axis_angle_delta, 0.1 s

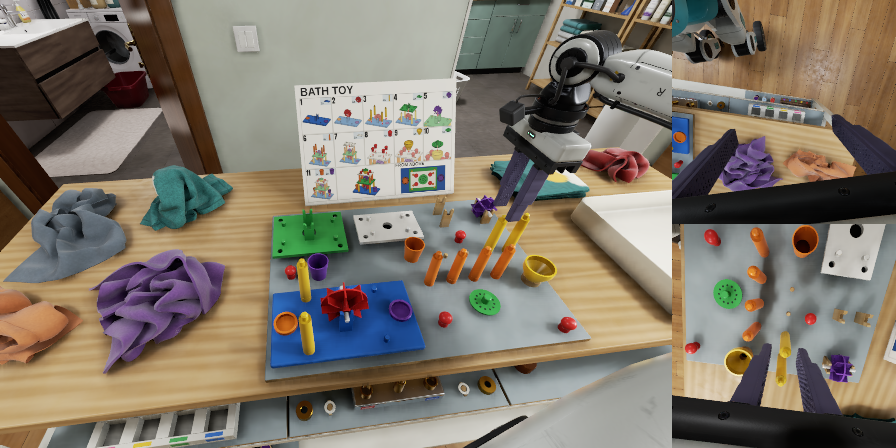R 414 -518 148, 0 0 -100, 95 -30 0, 34. L 330 329 355, 0 0 -100, 0 100 0, 128. Base. Head -24 43. Camera 146 -34 518, 67 -30 -68, -41 -91 0

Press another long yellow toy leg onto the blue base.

right position: 0.1 -0.7 -0.5; rotation: -0.89 -0.45 -0.02 0.5
left position: 0.0 0.0 0.0
head: -0.2 0.0
